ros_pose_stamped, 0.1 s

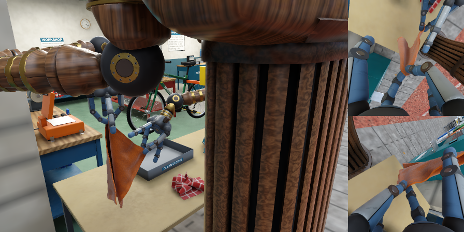R 497 -41 334, -8 75 -65, 98 18 8, 0, tips 0 -8 182, 128 0 172, 0 9 183, -116 0 177. L 517 109 503, 0 0 -100, -32 -95 0, 0, tips 0 10 175, 116 0 177, 2 -10 173, -116 0 177. Base. Camera -330 498 789, 72 -63 -29, -66 -75 -3
right_pose: {position: {x: 0.4971, y: -0.0406, z: 0.3341}, orientation: {x: -0.570, y: -0.708, z: -0.296, w: 0.295}}
right_gripper: {position: 0.0000}
right_thumb: {thumb_x: 0.0000, thumb_y: -0.0081, thumb_z: 0.1825}
right_index: {index_x: 0.1281, index_y: 0.0000, index_z: 0.1717}
right_middle: {middle_x: 0.0002, middle_y: 0.0093, middle_z: 0.1835}
right_ring: {ring_x: -0.1157, ring_y: 0.0000, ring_z: 0.1773}
left_pose: {position: {x: 0.5167, y: 0.1087, z: 0.5025}, orientation: {x: -0.987, y: 0.164, z: -0.002, w: 0.001}}
left_gripper: {position: 0.0001}
left_thumb: {thumb_x: 0.0000, thumb_y: 0.0102, thumb_z: 0.1747}
left_index: {index_x: 0.1157, index_y: 0.0000, index_z: 0.1769}
left_middle: {middle_x: 0.0019, middle_y: -0.0095, middle_z: 0.1734}
left_ring: {ring_x: -0.1159, ring_y: 0.0000, ring_z: 0.1769}
base: {forward: 0.0000, left: 0.0000, turn_left: 0.000}

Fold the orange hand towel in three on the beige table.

right_pose: {position: {x: 0.4910, y: -0.0472, z: 0.3456}, orientation: {x: -0.568, y: -0.734, z: -0.262, w: 0.266}}
right_gripper: {position: 0.0006}
right_thumb: {thumb_x: 0.0000, thumb_y: 0.0300, thumb_z: 0.1561}
right_index: {index_x: 0.1294, index_y: 0.0000, index_z: 0.1715}
right_middle: {middle_x: 0.0002, middle_y: -0.0439, middle_z: 0.1422}
right_ring: {ring_x: -0.1163, ring_y: 0.0000, ring_z: 0.1769}
left_pose: {position: {x: 0.5095, y: 0.1172, z: 0.4988}, orientation: {x: -0.988, y: 0.154, z: -0.001, w: 0.001}}
left_gripper: {position: 0.0000}
left_thumb: {thumb_x: 0.0000, thumb_y: -0.0104, thumb_z: 0.1596}
left_index: {index_x: 0.1156, index_y: 0.0000, index_z: 0.1769}
left_middle: {middle_x: 0.0000, middle_y: 0.0194, middle_z: 0.1511}
left_ring: {ring_x: -0.1156, ring_y: 0.0000, ring_z: 0.1771}
base: {forward: -0.0001, left: 0.0000, turn_left: 0.000}
